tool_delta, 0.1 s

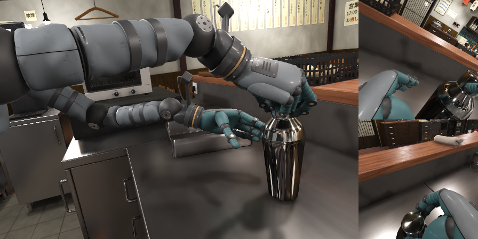R 186 114 420, 33 79 51, 86 -2 -51, 35, tips 18 21 124, 24 72 125, 7 70 125, -10 43 56, -22 42 51. L 149 195 490, 50 41 -77, -84 0 -54, 96, tips 15 12 123, 21 -102 125, 4 -107 125, -13 -107 121, -29 -104 102. Camera 316, -3 26 96, 99 12 0

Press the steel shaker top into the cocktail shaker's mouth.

R499499499500500500485t503536487i498481495m499482493r500500499l501499501 L500500500i500497499m500500500r500500500l500500500
